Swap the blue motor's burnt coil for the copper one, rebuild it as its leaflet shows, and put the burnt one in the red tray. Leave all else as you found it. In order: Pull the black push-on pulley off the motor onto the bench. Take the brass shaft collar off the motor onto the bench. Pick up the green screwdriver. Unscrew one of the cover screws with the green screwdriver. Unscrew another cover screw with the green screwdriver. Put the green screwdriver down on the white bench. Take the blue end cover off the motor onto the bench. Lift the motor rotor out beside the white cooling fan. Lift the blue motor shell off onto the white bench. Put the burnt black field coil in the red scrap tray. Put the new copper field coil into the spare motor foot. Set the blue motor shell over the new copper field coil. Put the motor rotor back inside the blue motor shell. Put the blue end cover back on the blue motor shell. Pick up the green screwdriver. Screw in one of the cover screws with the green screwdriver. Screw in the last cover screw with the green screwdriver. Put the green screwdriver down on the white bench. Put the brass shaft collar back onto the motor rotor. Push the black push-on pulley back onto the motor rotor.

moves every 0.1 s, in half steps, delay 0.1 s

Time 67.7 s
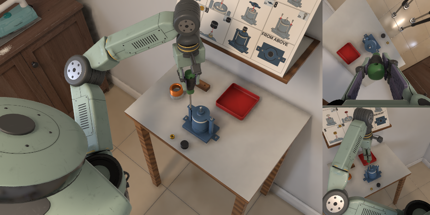C555 R502697411501600498400501498031e422678408

R499506525500612500500e503498500
R500506524500608500500e500498500
R500506521500592500500e501498499
R501502516501568501500e501498499
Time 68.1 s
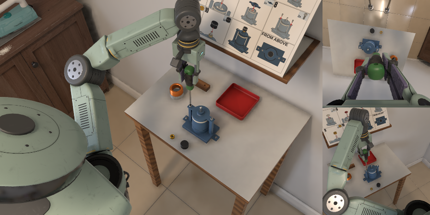C555 R502698416499600498421501561031e422678409

R500500508501538501500e503500500
hold
R500500500500502500500
hold
